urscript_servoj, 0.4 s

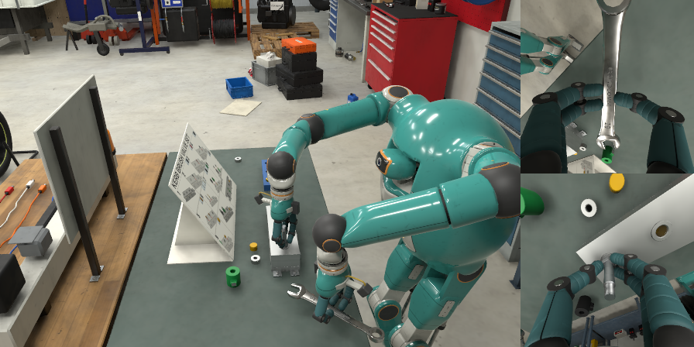R joints 96 12 -63 59 -98 96 14, 501 87 83, -1 1 -100, -63 -77 0, 9, tips 0 -14 145, 12 12 146, -12 13 147. L joints 117 79 -120 89 -58 73 56, 461 375 102, -11 -9 -99, 79 59 -14, 12, tips 0 17 130, 12 -12 131, -12 -12 131. Torso joints 478. Base. Camera 732 1007 830, -16 -86 -49, -98 20 -4
servoj([1.6822, 0.2179, -1.1033, 1.0308, -1.7153, 1.6719, 0.2416]) # right
rq_move(236) # right
set_thumb([0.000, -0.014, 0.145]) # right
set_index([0.012, 0.012, 0.146]) # right
set_middle([-0.012, 0.013, 0.147]) # right
servoj([2.0334, 1.3849, -2.0984, 1.5599, -1.0052, 1.2664, 0.9797]) # left
rq_move(230) # left
set_thumb([0.000, 0.017, 0.130]) # left
set_index([0.012, -0.012, 0.131]) # left
set_middle([-0.012, -0.012, 0.131]) # left
set_torso([0.478])
set_base([0.000, 0.000, 0.0000])

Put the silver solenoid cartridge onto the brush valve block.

servoj([1.6548, 0.2223, -1.0552, 1.0612, -1.7671, 1.6919, 1.1728]) # right
rq_move(255) # right
set_thumb([0.000, -0.004, 0.141]) # right
set_index([0.012, 0.005, 0.143]) # right
set_middle([-0.012, 0.004, 0.143]) # right
servoj([2.0413, 1.3903, -2.0972, 1.5640, -1.0072, 1.2699, 0.9822]) # left
rq_move(255) # left
set_thumb([0.000, 0.004, 0.122]) # left
set_index([0.012, 0.002, 0.121]) # left
set_middle([-0.012, 0.000, 0.123]) # left
set_torso([0.477])
set_base([0.000, 0.000, 0.0001])
